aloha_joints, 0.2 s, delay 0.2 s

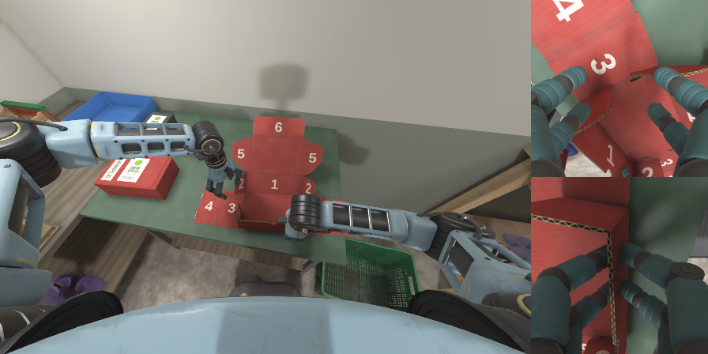R joints 41 39 -79 128 -143 95 88, 324 -92 59, 19 -2 -98, -98 9 -19, 0, tips 19 -7 130, 19 7 130, -19 7 130, -19 -6 130. L joints 94 39 -112 103 -90 68 30, 450 132 115, -1 -4 -100, 84 -54 2, 55, tips 18 36 131, 19 -35 131, -19 -35 131, -19 35 131. Torso joints 768. Base. Head 0 55. Camera 123 0 638, 57 0 -82, 0 -100 0
[1.634, 0.672, -1.958, 1.794, -1.572, 1.183, 0.531, 0.49, 0.018, 0.036, 0.131, 0.019, -0.035, 0.131, -0.019, -0.035, 0.131, -0.019, 0.035, 0.131, 0.715, 0.683, -1.378, 2.237, -2.502, 1.660, 1.528, 0.00, 0.019, -0.007, 0.130, 0.019, 0.007, 0.130, -0.019, 0.007, 0.130, -0.019, -0.006, 0.130, 0.768, 0.000, 0.000, 0.000, -0.002, 0.958]

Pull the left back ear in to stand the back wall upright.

[1.580, 0.631, -1.891, 1.614, -1.427, 1.181, -0.326, 0.39, 0.019, 0.031, 0.131, 0.019, -0.030, 0.131, -0.019, -0.030, 0.130, -0.019, 0.030, 0.131, 0.709, 0.681, -1.386, 2.219, -2.514, 1.644, 1.524, 0.00, 0.019, 0.006, 0.124, 0.019, -0.015, 0.118, -0.019, -0.014, 0.119, -0.019, 0.014, 0.119, 0.769, 0.000, 0.000, 0.000, -0.003, 0.958]
